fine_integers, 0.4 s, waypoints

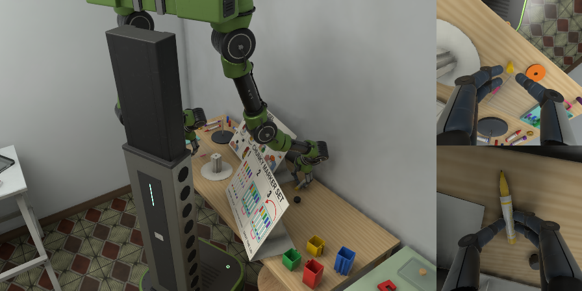R 419 -393 17, 0 0 -100, -18 -98 0, 10, tips 0 -14 145, 12 13 147, -12 14 146. L 278 178 79, 0 0 -100, -12 99 0, 20, tips 0 19 145, 12 -18 147, -12 -18 146. Base. Camera -912 -845 1169, 68 48 -56, 56 -83 -3
41866,-39287,1658,-31276,2867,-17,1036,0,-1365,14499,1151,1326,14651,-1152,1436,14614,27849,17819,7884,-1945,31318,-33,2033,0,1911,14543,1151,-1839,14693,-1152,-1826,14644,0,0,0

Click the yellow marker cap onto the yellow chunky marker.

41897,-39294,1676,-31272,2864,-21,0,0,-263,14068,1151,177,14194,-1152,577,14274,27855,18019,6097,-1806,31354,-83,3228,0,2611,14543,1152,-2538,14694,-1151,-2526,14644,1,2,1
